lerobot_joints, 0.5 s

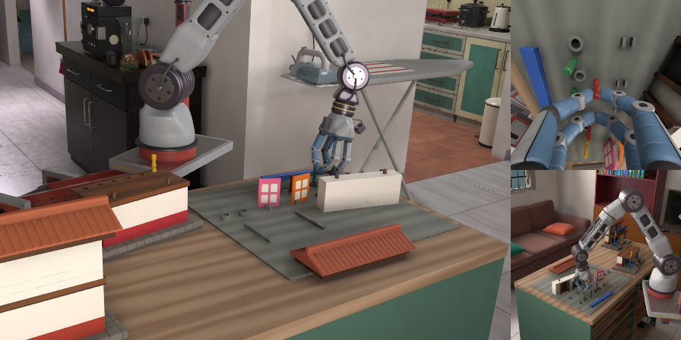R joints -14 30 115 -15 47 55, 736 64 59, -13 -22 -97, 86 -50 0, 6, tips 19 -9 146, 18 12 146, -18 4 144, -18 -8 144. Torso joints 398. Base. Camera 1217 -1428 603, -39 86 -34, 90 43 5
{"j1.pos": -13.9, "j2.pos": 29.8, "j3.pos": 114.8, "j4.pos": -14.8, "j5.pos": 46.6, "j6.pos": 55.3, "grip.pos": 4, "thumb_x.pos": 18.6, "thumb_y.pos": -9.5, "thumb_z.pos": 145.9, "index_x.pos": 18.4, "index_y.pos": 12.1, "index_z.pos": 145.5, "middle_x.pos": -18.4, "middle_y.pos": 4.0, "middle_z.pos": 143.7, "ring_x.pos": -18.4, "ring_y.pos": -8.1, "ring_z.pos": 144.0, "t1.pos": 397.6, "forward.pos": 0.0, "left.pos": 0.0, "turn_left.pos": 0.0}

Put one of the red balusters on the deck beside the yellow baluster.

{"j1.pos": -13.5, "j2.pos": 27.6, "j3.pos": 115.2, "j4.pos": -14.5, "j5.pos": 48.3, "j6.pos": 54.4, "grip.pos": 0, "thumb_x.pos": 18.6, "thumb_y.pos": -1.9, "thumb_z.pos": 142.8, "index_x.pos": 18.4, "index_y.pos": 0.4, "index_z.pos": 140.8, "middle_x.pos": -18.4, "middle_y.pos": -2.5, "middle_z.pos": 140.5, "ring_x.pos": -18.4, "ring_y.pos": -1.5, "ring_z.pos": 141.2, "t1.pos": 397.6, "forward.pos": -0.1, "left.pos": 0.0, "turn_left.pos": 0.0}
